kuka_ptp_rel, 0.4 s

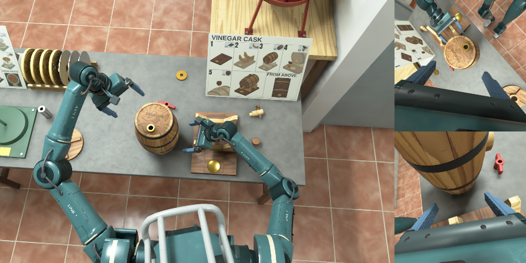R joints 56 19 -58 82 -101 64 -35, 529 47 88, 11 70 -71, 99 -15 0, 110. L joints 111 42 -84 62 -62 103 -117, 539 250 368, 1 -42 -91, -54 76 -35, 110. Torso joints 417. Base. Camera 66 -12 1377, 35 2 -93, 5 -100 0

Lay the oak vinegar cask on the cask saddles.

L: PTP_REL {A1 -6.99, A2 4.30, A3 -0.10, A4 0.09, A5 3.80, A6 -4.94, A7 9.26}
